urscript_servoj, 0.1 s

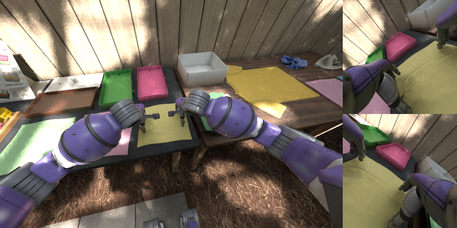R joints 63 40 -52 118 21 -84 57, 505 -131 33, 2 0 -100, 100 -1 2, 86, tips 15 -5 124, 21 94 127, 4 98 125, -12 99 121. L joints 69 28 -60 113 16 -90 63, 506 50 35, 2 0 -100, -100 0 -2, 89, tips 15 5 124, 21 -98 126, -1 -98 127, -14 -99 121. Torso joints 408. Base. Camera 169 -16 482, 61 -13 -78, -21 -98 0
servoj([1.1015, 0.6962, -0.9003, 2.0540, 0.3656, -1.4621, 0.9947]) # right
rq_move(27) # right
set_thumb([0.015, -0.005, 0.124]) # right
set_index([0.021, 0.094, 0.127]) # right
set_middle([0.004, 0.098, 0.125]) # right
set_ring([-0.012, 0.099, 0.121]) # right
servoj([1.2073, 0.4924, -1.0494, 1.9801, 0.2831, -1.5654, 1.0928]) # left
rq_move(20) # left
set_thumb([0.015, 0.005, 0.124]) # left
set_index([0.021, -0.098, 0.126]) # left
set_middle([-0.001, -0.098, 0.127]) # left
set_ring([-0.014, -0.099, 0.121]) # left
set_torso([0.408])
set_base([0.000, 0.000, 0.0000])

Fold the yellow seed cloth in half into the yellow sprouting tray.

servoj([1.1005, 0.6961, -0.9006, 2.0535, 0.3644, -1.4609, 0.9949]) # right
rq_move(26) # right
set_index([0.021, 0.098, 0.125]) # right
servoj([1.2065, 0.4913, -1.0500, 1.9764, 0.2818, -1.5624, 1.0923]) # left
set_thumb([0.014, 0.005, 0.125]) # left
set_index([0.022, -0.099, 0.126]) # left
set_middle([-0.002, -0.099, 0.127]) # left
set_ring([-0.012, -0.099, 0.122]) # left
